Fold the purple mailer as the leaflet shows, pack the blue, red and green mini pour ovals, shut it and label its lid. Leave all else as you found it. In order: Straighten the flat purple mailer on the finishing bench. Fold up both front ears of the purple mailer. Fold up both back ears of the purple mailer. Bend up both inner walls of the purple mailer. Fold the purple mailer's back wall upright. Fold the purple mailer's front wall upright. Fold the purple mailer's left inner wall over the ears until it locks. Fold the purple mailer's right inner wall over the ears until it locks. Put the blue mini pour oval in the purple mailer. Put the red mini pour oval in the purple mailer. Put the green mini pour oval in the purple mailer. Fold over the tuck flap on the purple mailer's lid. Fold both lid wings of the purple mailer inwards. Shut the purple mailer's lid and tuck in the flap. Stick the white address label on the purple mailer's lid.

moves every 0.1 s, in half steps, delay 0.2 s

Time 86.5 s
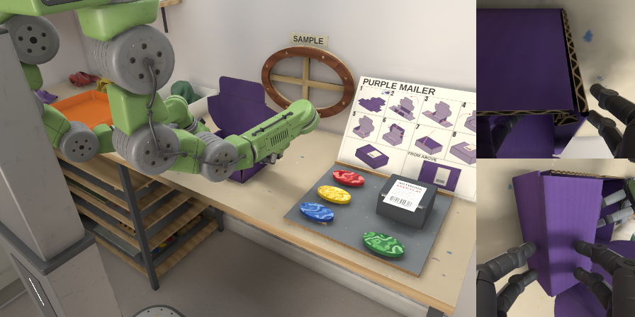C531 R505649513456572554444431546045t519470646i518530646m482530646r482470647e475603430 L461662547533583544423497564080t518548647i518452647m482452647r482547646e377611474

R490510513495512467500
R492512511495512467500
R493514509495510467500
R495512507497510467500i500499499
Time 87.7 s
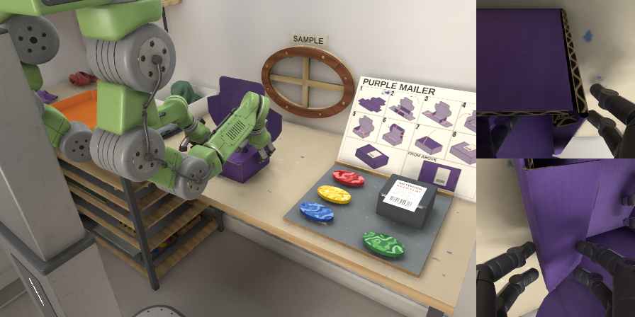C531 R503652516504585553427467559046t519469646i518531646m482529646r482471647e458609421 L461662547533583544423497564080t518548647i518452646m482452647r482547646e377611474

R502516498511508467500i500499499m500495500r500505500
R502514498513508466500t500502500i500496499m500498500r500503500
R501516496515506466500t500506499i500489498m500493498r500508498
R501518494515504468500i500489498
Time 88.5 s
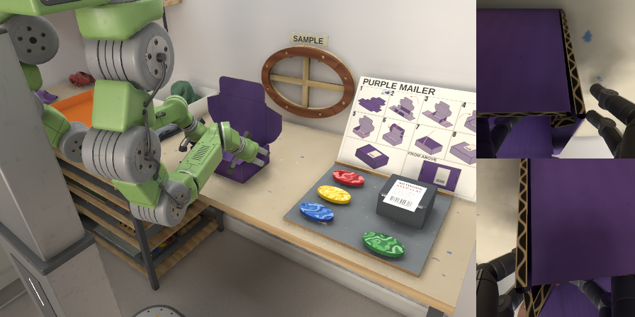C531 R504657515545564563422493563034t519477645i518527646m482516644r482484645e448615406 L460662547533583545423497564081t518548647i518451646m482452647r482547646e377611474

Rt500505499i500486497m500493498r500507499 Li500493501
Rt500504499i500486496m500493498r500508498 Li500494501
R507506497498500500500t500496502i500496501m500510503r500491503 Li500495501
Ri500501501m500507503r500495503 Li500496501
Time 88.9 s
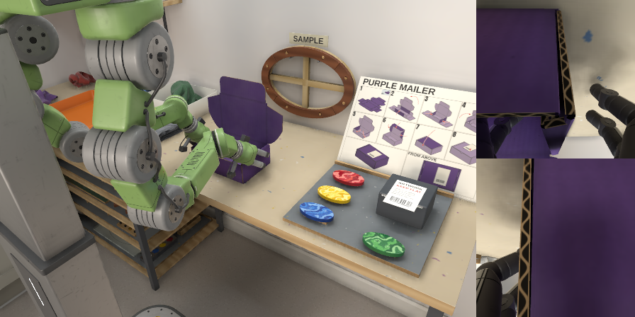C531 R504657515549560564422497563024t519483644i518524646m482512644r482486644e447616403 L460662547533583545423497564083t518548647i518449646m482452647r482547646e377611474

Rt500500501i500494499m500498500r500503500
Rt500508498i500485495m500486495r500514495 Li500497502
R504506501t500513495i500477492m500480491r500520491
Rt500509496m500483493r500515493 Li500497502
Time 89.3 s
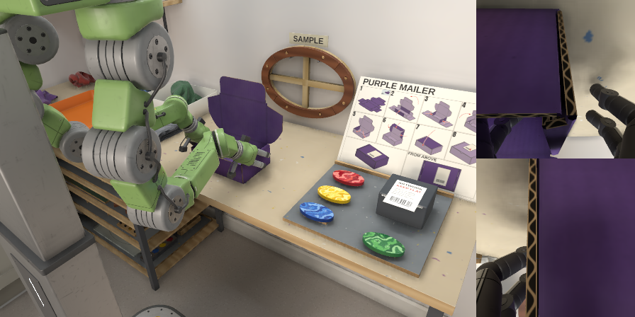C531 R504657514549560564422497563028t519481646i518526647m482515646r482485646e447616403 L461662547533583545423497564083t518548647i518449646m482452647r482547646e377611475

Ri500481493 Li500498501
R504506499i500482494r500515494
R504512499 Li500498501
R503522496 Li500499502
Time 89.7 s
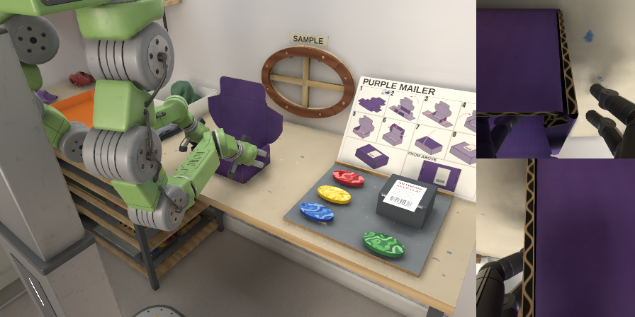C531 R504657515549560564422497563020t519486644i518522646m482512645r482488645e447616403 L461662547534583544423497564082t518548647i518450647m482452647r482547646e377611474

R503530496
R503540494i500483494
R503548492i500485495 Li500500501
R501554492i500485495m500486494r500514494
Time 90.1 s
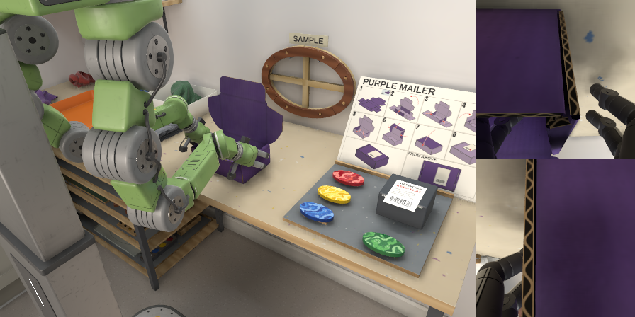C531 R504658515549558565422497563017t518487644i518520645m482511644r482488644e447616403 L461662546534583545423497563082t518548647i518450647m482452647r482547646e377611475

R501558490 L496528499
R501560490
R501560490 Li500501501
hold
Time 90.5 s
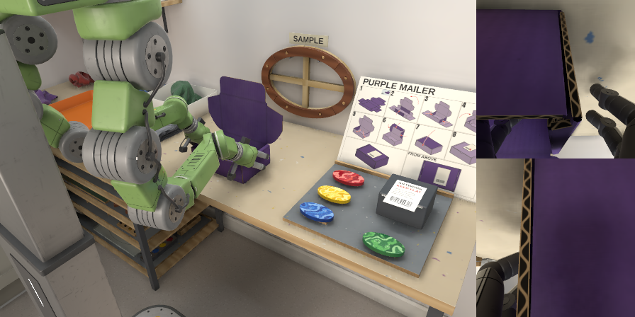C531 R504659515549560563423497563010t518486644i518512643m482509644r482488644e447616404 L461662546534583545423497563082t518548647i518450647m482452647r482547646e378611475

hold
Li500501501
hold
Li500502501
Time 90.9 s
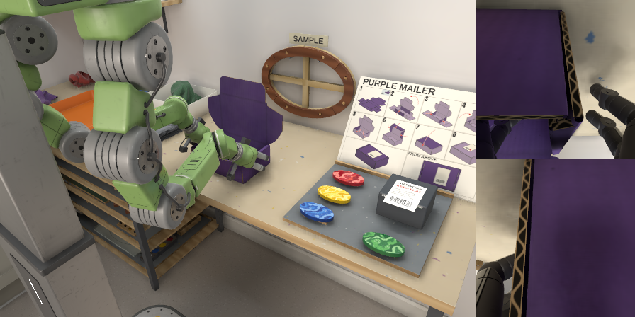C531 R504661514549562561423498564005t518486644i518508642m482508643r482488644e448616405 L461662546534583545423497563082t518548647i518451646m482452647r482547646e378611475

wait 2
R503532494505498497500t500504498i500498499m500493497r500510496 L496522499503502507500t500497500i500505501m500504500r500496500
R502518498502498498500t500501500i500499500m500498500r500502500 L496516499501502506500t500491500i500510501m500509500r500490500
R502506500502498498500t500499500i500501500m500501500r500499500 L498510500501500504500t500489500i500513500m500512500r500488500
R500494502t500498500i500501500m500501500r500499500 L498504500t500490500m500512500r500488500
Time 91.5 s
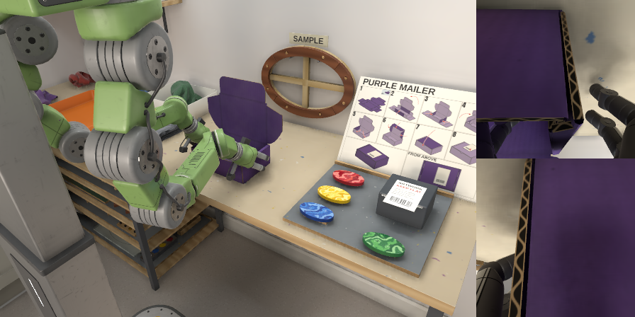C531 R504661514549563560424499564006t518486644i518508642m482508643r482488645e448616405 L461662546534583545423497563080t518546647i518451646m482454647r482545646e377611474

R500474502504500499500t500498500i500502500m500502500r500498500 L498500500502500502500t500489500i500513500m500512500r500488500
R500452502t500497500i500502500m500502500r500498500 L498496500t500488500i500512500m500512500r500488500
R500428500t500492501i500509502m500511501r500491501 L496488497502500500500t500489500i500512500m500507500r500495500
R501418494500500502500t500485502i500518503m500518502r500485501 L498478498t500494500i500512500m500505500r500495500
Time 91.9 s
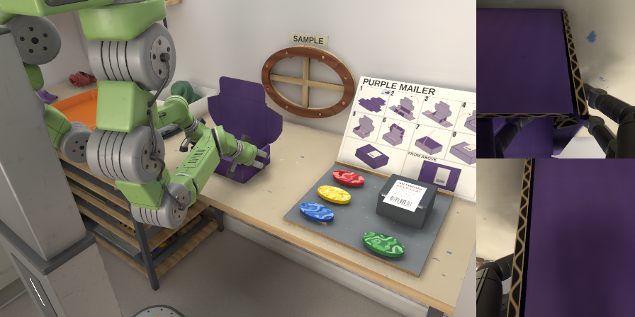C531 R504657515549563560424499565010t518484644i518510642m482511644r482485645e447616404 L461662547533583544422498563054t518532647i518462646m482469647r482531647e377611474

R512432475484500512500t500481502i500523503m500523502r500481501 L498472498t500498499i500501500
R525458455468498525500t500480501i500524502m500523501r500480500 L500468498t500493498i500508498m500512497r500488497
R532474446461496532500t500481501i500522502m500522501r500480501 L500462498t500499500i500502500m500502500r500498500
R535478443458498534500t500481500i500521500m500520500r500480500 L500452500i500504501
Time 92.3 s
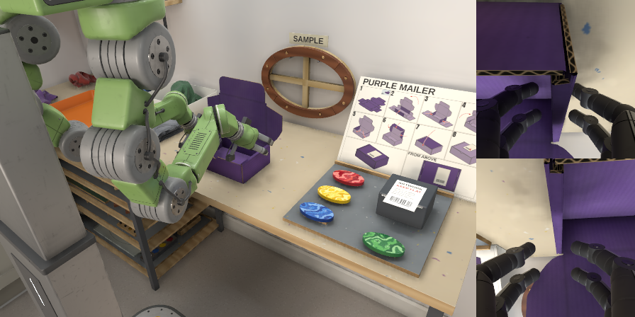C531 R506643512546569556424499565048t518466646i518530646m482531646r482469646e448613405 L461658546533583545422497563036t518524646i518471646m482475647r482524646e377610474

R538480437456498534500t500482500i500520500m500519500r500481500 L498448500t500501501i500499501m500498501r500502501
R543484430457498532500t500487500i500515500m500515500r500485500 L494446499498500502500t500501500i500503500m500498500r500502500
R550492421459498530500t500494500i500509500 L486444498491500505500t500501500m500499500r500501500
R556502413464500527500 L478444497485500508500i500502500
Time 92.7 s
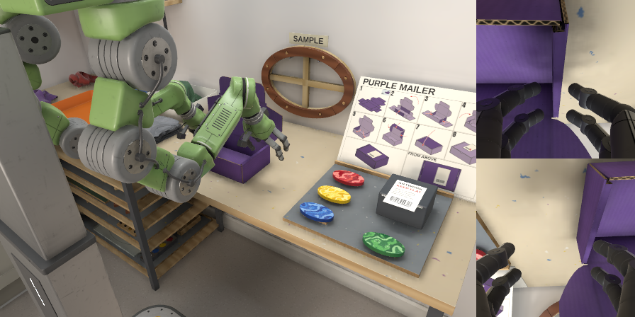C531 R513640499526591533423499563098t518441647i518556647m482556647r482444647e454607416 L461648546533583545422497563031t518522647i518475647m482478646r482522646e377608474

R556512409472502522500 L474448496482500511500
R556518407477502517500 L472454498482498511500
R553522407482502513500 L470460499482498511500
R550520408486502510500 L465464501482500511500
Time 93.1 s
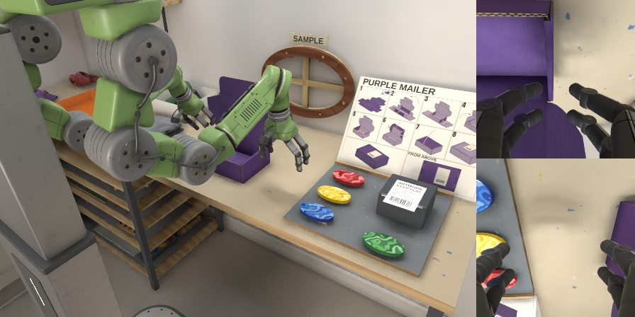C531 R524641481509599512423499563107t518438647i518561647m482562647r482439647e463600422 L456637546528589536423499563030t518523646i518477646m482477646r482522646e380604477

R547518406489502506500 L461474502482500513500
R543516405491500505500 L457486504482500513500
R540520407493500503500 L453496505484500514500
R535526414495502503500 L455500503484500514500
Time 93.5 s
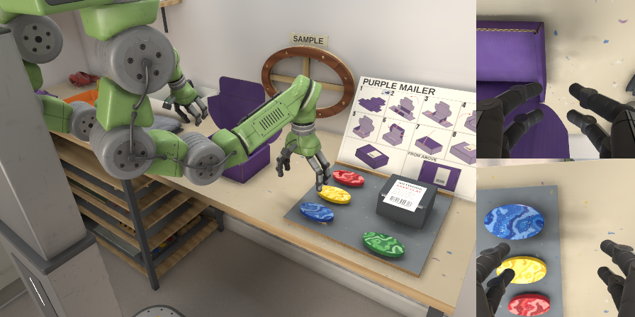C531 R534645461502600503423499564107t518438647i518561647m482562647r482439647e468599421 L449631546520595525422500563030t518523646i518477646m482477646r482522646e383598480

R521518444496502501500 L469502501
R507506479
hold
hold
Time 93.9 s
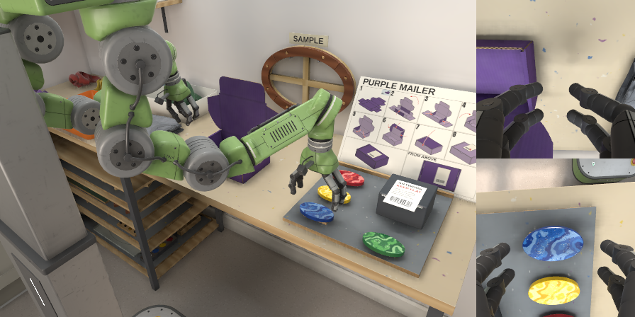C531 R540649447499600501424499565107t518438647i518561647m482562647r482438647e470600418 L442631546514598516422500563030t518523646i518477646m482477646r482522646e383595483

hold
hold
R496498499 L496500499
L494500499
hold
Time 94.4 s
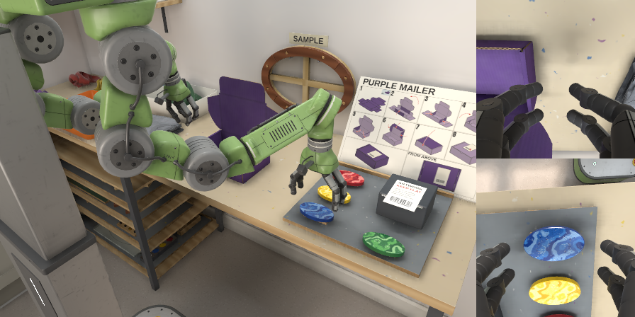C531 R540649447500600500424500565107t518438647i518561647m482562647r482438647e470600418 L442631546514598516422500563030t518523646i518477646m482477646r482522646e383595483

R498498498
hold
hold
R498520498500496500500t501506500i500496500m500496500r500504500
R499540494500492500500
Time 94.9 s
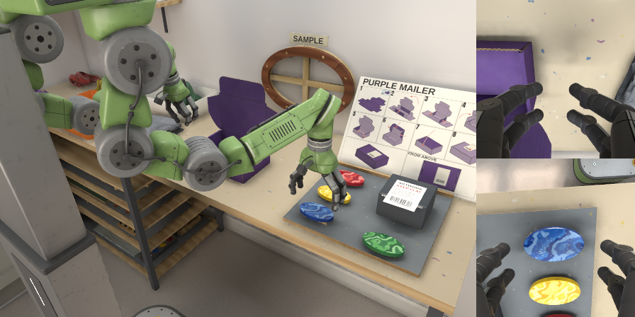C531 R540649447500600500424500565107t518438647i518561647m482562647r482438647e470600418 L441631546514598517422500563030t518523646i518477646m482477646r482522646e383595483

R499550494i500496500m500496500
R498546498i500496500m500496500r500504500
R498536500i500496500m500496500
R498522500t500501500i500495500m500496500r500504500
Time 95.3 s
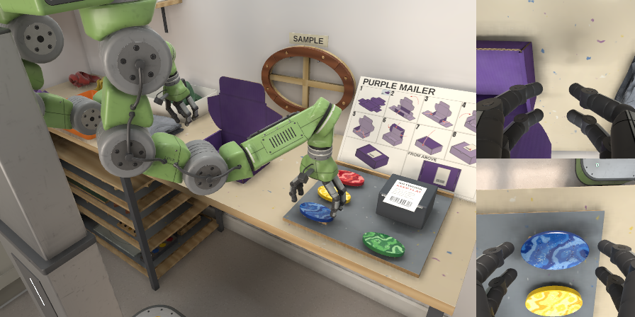C531 R540655447500600500421500562098t519444647i518558647m482558647r482442647e470603417 L441631546514598517422500563030t518523646i518477646m482477646r482522646e383595483

R498510500t500503500i500495500m500496500r500504500
Ri500495500m500496500r500504500
Rt500503500i500495500m500496500r500504500
Rt500503500i500495500m500495500r500504500
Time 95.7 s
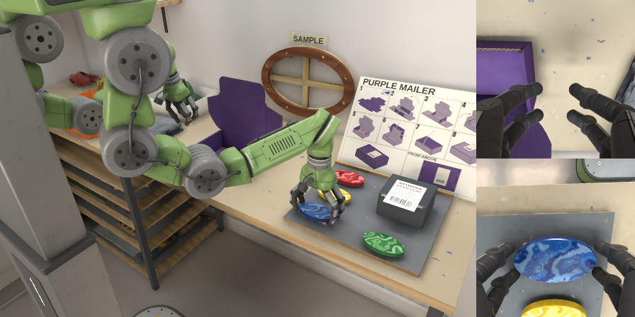C531 R540661447500600500421500562091t519445647i518553647m482554647r482446647e469605417 L441631546514598517422500563030t518523646i518477646m482477646r482522646e383595483

Rt500503500i500495500m500495500r500504500
Rt500504500i500501500m500495500r500504500
Rt500501500i500498500m500498500r500502500
Rt500504500i500491500m500492500r500508500
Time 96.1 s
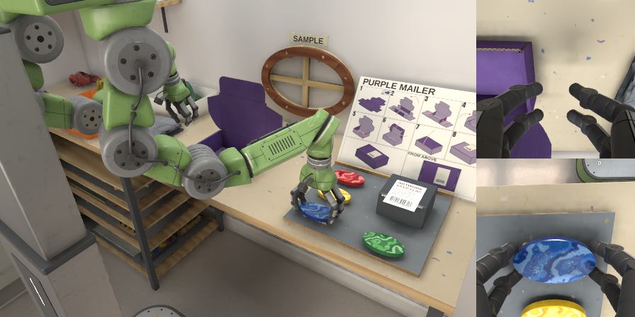C531 R540661447500600500421500562083t519449647i518548647m482549647r482450647e469605417 L441631546514598517422500563030t518523646i518477646m482477646r482522646e383595483

Rt500508500i500485499m500487499r500513499
Rt500509500i500485499m500486499r500514499
Rr500514500
Rm500488500
hold
Rt499508500
hold
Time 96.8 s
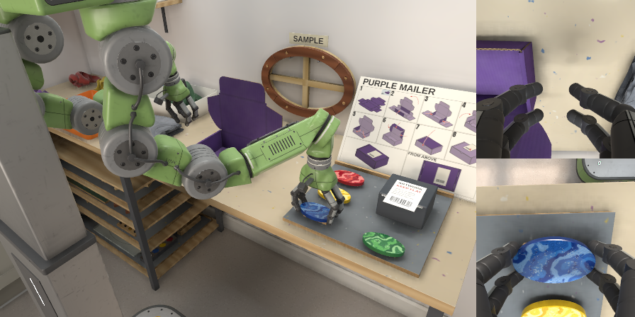C531 R540661447500600500421500562079t519450647i518546646m482546646r482452647e469605417 L441631546514598517422500563030t518523646i518477646m482477646r482522646e383595483

R498492500
R495454505e504492503
R491418517
R479418545
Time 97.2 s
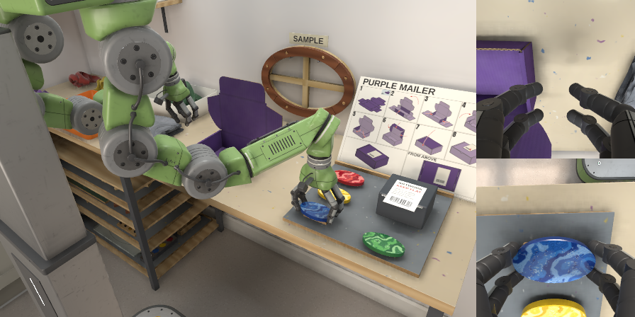C531 R540660447500600500422500562079t519450647i518546646m482546647r482452647e469605417 L441631546514598517422500563030t518523646i518477646m482477646r482522646e383595483

R464440576
R453462594
R451474598
R443482597
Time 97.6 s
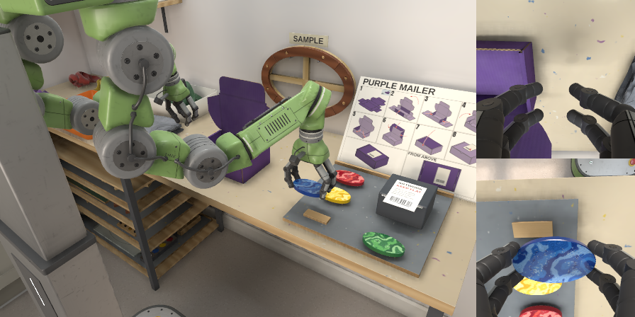C531 R535646458500600500422500562079t519450647i518546646m482546647r482452647e470600420 L441631546514598517422500563030t518523646i518477646m482477646r482522646e383595483

R435482593
R428484586
R425484582
R421486579
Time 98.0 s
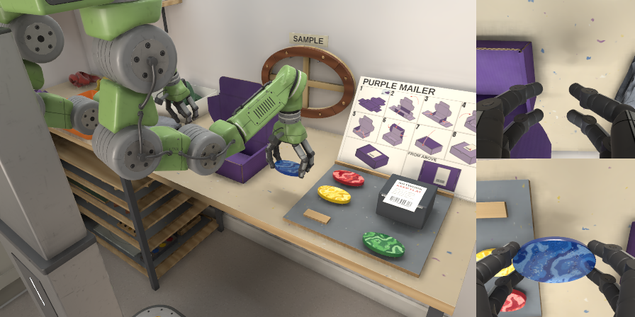C531 R523642478500600499422501562079t519450647i518546646m482546647r482452647e468596426 L441631547514598517422500563030t518523646i518477646m482477646r482522646e383595483

R421486581
R423488581
R425490582
R425492584502502500500
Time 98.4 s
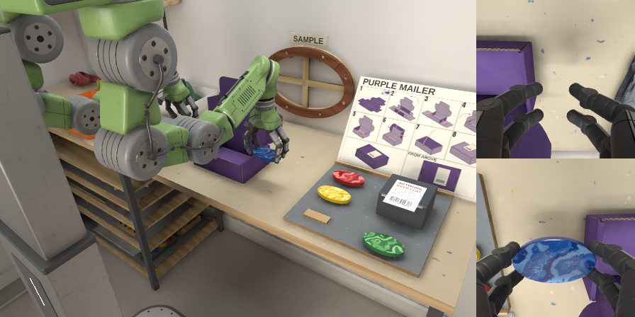C531 R507639495501600500422501562079t519450647i518546646m482546647r482452647e465593431 L441631546514598517422500563030t518523646i518477646m482477646r482522646e383595483

R425492584
R427496584
R429502582
R437524571
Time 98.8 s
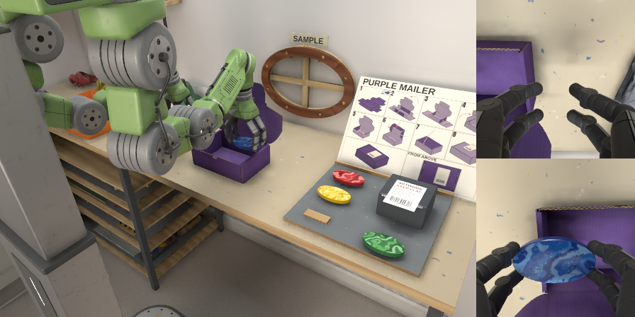C531 R492638512501600500422501563079t519450647i518546646m482546647r482452647e463589441 L441631547514598517422500563030t518523646i518477646m482477646r482522646e383595483

R451548555
R473572530
R491584509
R501590496
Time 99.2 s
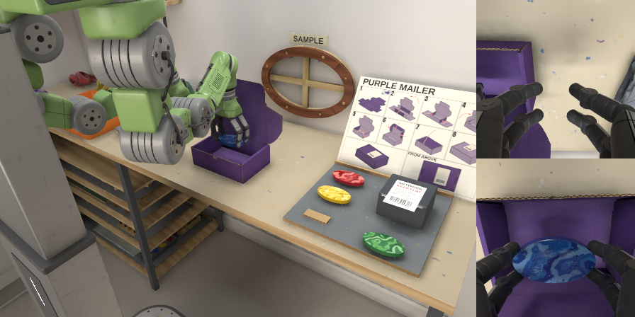C531 R480645527501600499422501563079t519450647i518546646m482546647r482452647e461588451 L441631547514598517422500563030t518523646i518477646m482477646r482522646e383595483

R503584494
R503562494
R503534496
R503512496
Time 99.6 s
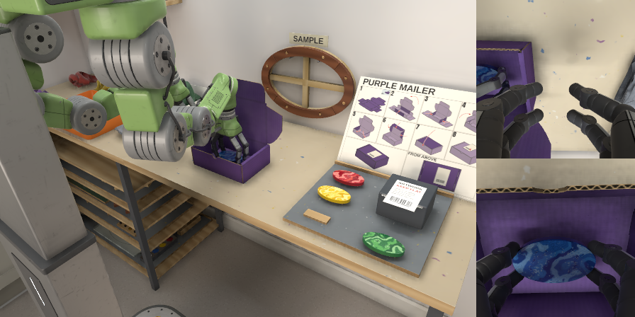C531 R479662527500600500422500563079t519450647i518546646m482546647r482452647e460594452 L441631546514598517422500563030t518523646i518477646m482477646r482522646e383595482

hold
R501500496
hold
hold
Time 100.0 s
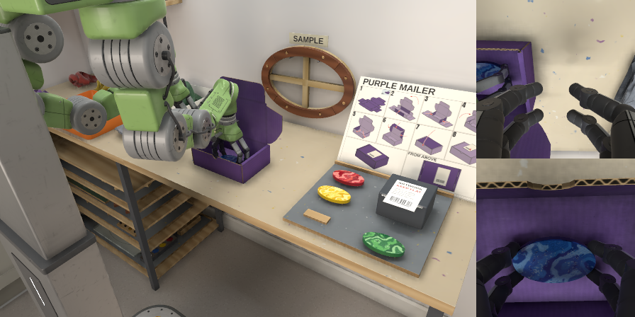C531 R480665527501600500422500563079t519450647i518546646m482546647r482452647e460596452 L441631547514598516422500563030t518523646i518477646m482477646r482522646e383595483

hold
Rt500504500i500493500m500494500r500507500
R498498498t500501500i500500501m500500501r500500501
R498494498t500499500i500501500m500501500r500499500
R500484498t500498500i500501500m500501500r500499500
R500448498t500498500i500502500m500502500r500498500
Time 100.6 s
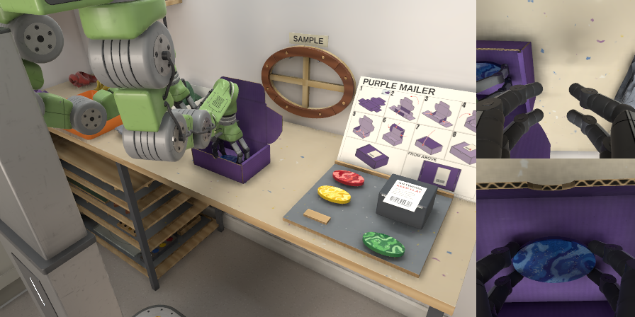C531 R480665527500600500422500563081t519450647i518547647m482547647r482451647e460596452 L441631547514598516422500563030t518523646i518477646m482477646r482522646e383595483

R503410494t500497500i500502500m500503500r500497500
R510392485t499492500i500511500m500510500r500491500
R520396473t499489500i500514500m500513500r500488500
R540422451t499493500i500511500r500492500
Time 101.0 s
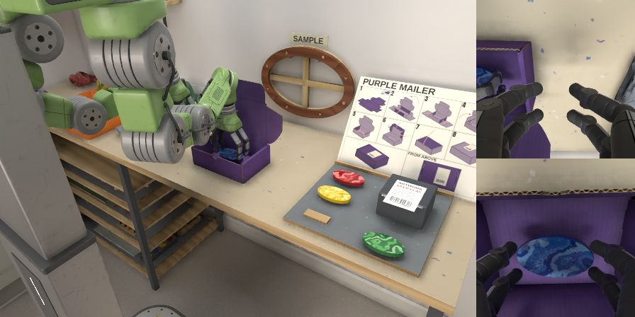C531 R480653526501600501422500563087t519446647i518550647m482550647r482448647e460593451 L441631547514598516422500563030t518523646i518477646m482477646r482522646e383595483

R559448432m500505499r500496499
R571476418
R574492414
R578502415
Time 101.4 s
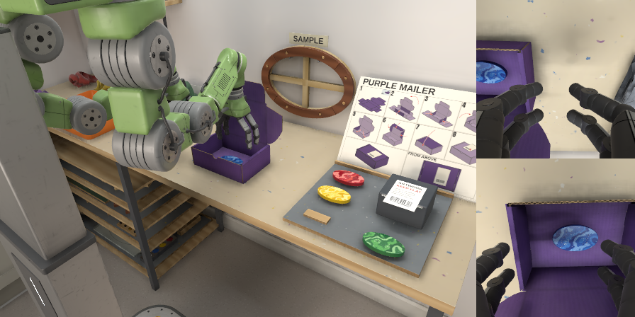C531 R489638516501600501422500563108t518438647i518562647m482562647r482438647e462588445 L441631547514598516422500563030t518523646i518477646m482477646r482522646e383595483

R581504421
R585508430
R592508439
R599510450
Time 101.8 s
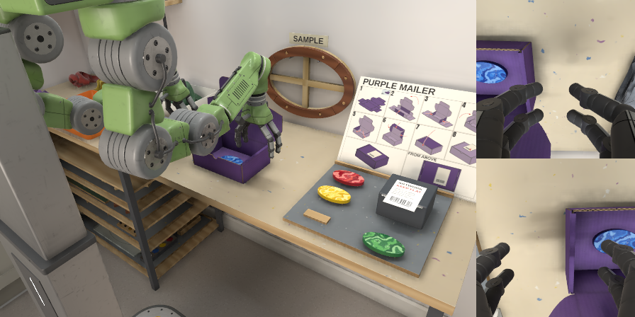C531 R506639499500600501422499563108t518438647i518562647m482562646r482438646e465590435 L441631546514598516422500563030t518523646i518477646m482477646r482522646e383595483

R603512461
R606512469
R607510476
R606512482
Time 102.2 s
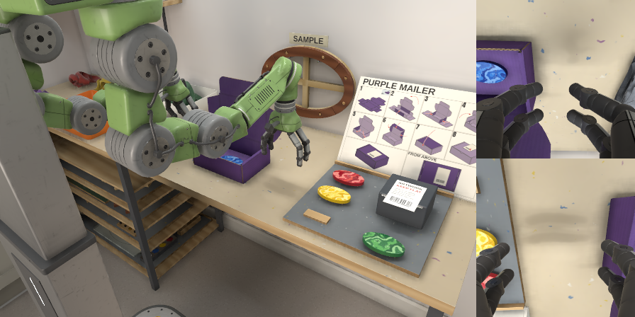C531 R526641490499600500422499563108t518438647i518562647m482562646r482438646e472591434 L441631546514598517422500563030t518523646i518477646m482477646r482522646e383595483

R608512484
R609512488
R610512492
R606518494
